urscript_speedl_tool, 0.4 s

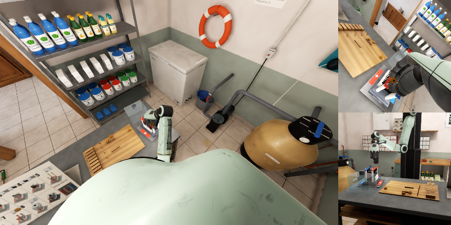R -134 750 426, 0 100 1, -85 0 53, 16, tips 19 37 149, 31 71 150, 8 73 150, -13 52 68. Base. Camera 940, 0 82 58, 100 0 0

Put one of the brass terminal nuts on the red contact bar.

speedl(in_tool([0.000, -0.001, 0.003, -0.01, 0.02, -0.01]), a=5)
rq_move(252)
set_thumb([0.000, 0.000, 0.000])
set_index([0.000, 0.000, 0.000])
set_middle([0.000, 0.000, 0.000])
set_ring([0.000, 0.000, 0.000])
set_base([0.000, 0.000, 0.000])
